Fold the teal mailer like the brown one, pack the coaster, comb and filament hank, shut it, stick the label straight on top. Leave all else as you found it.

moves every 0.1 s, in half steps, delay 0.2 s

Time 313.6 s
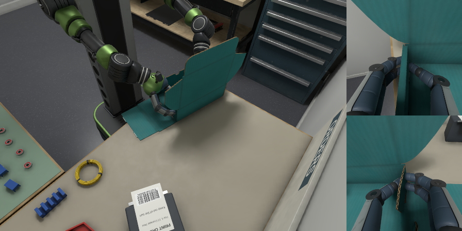C551 R504648371558548435424503435000t500493644i512509641m488507641e399593451 L550650404557557441421518442003t500516642i512493647m488497646e490594519

Rt500502499i500498499m500498499 L498528504
Rt500499500i500501500m500501500 L498530504
R503496501t500498500i500502500m500502500
R499476506t500497500i500503500m500503500
R492454510501500502500t500496500i500504500m500504500 L498528504
R475440514510500505500t500483501i500516503m500516503 L498524504
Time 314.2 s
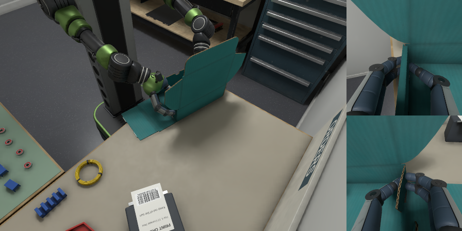C551 R504647371558548435424503435002t500491644i512511642m488509642e399593451 L550650404557558441421518442003t500516642i512493647m488497646e490594519

R458438513519500511500t500475501i500526504m500526504 L498522504
R440446511531502518500t500469501i500532504m500533504 L498518504
R431454507537502524500t500469500i500533502m500534502
R424462504542502528500t500470500i500528501m500532501 L498516504
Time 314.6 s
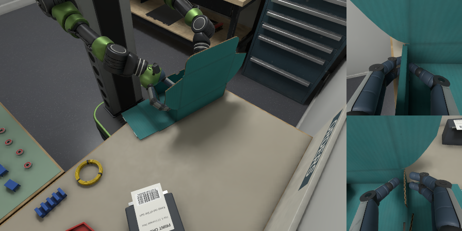C551 R500639373557554438425505435038t500472646i512528645m488527645e395591456 L550650404556558441421518442003t500516642i512493647m488497646e490594519

R420466502543502529500t500474500i500530500m500531500
R416474495545502528500t500476500m500518501
R410482487544500526500i500513499m500512499
R404490474545498525500t500491499m500505499
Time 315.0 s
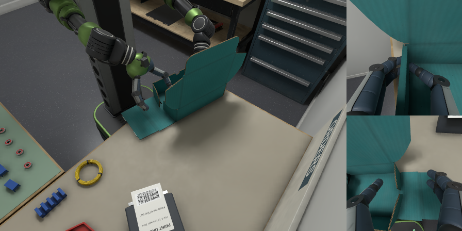C551 R487633374548574452423508437111t500437646i512566647m488566647e397591459 L550649404556557441420518442003t500516642i512494647m488497646e490594520

R399498466546496523500
R391506457548496521500i500501500
R387516455547496517500
R382534455544500509500
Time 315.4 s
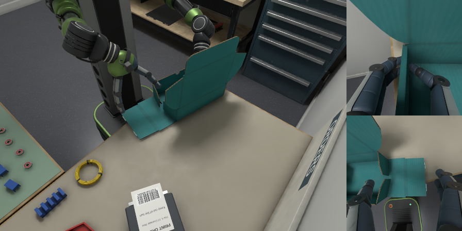C551 R472631371537589473422514438126t500425645i512573647m488574647e406593454 L550649404556557441420518442003t500516642i512494647m488497646e490594520

R382554458538504499500
R384576466526510488500
R394592474515514478500
R409604481507516474500
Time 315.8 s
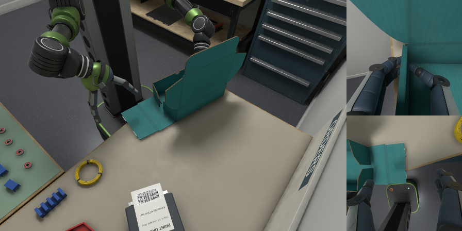C551 R455636366533594492422523442126t500425645i512574646m488574646e410594445 L550649404556557441420518442003t500516642i512494647m488497646e490594520

R425612487504514473500
R455614494
R486610500500506488500
R518588510498502497500
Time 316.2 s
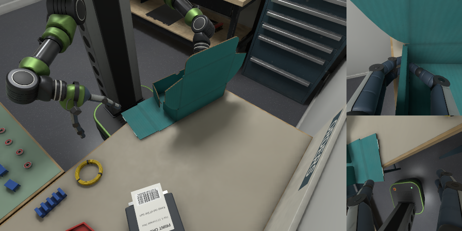C551 R439651362545589496422537450126t500425645i512574646m488574646e411594440 L550649404556557441420518442003t500516642i512494647m488497646e490594520

R540556514
R548514519
R547482517
R532452512
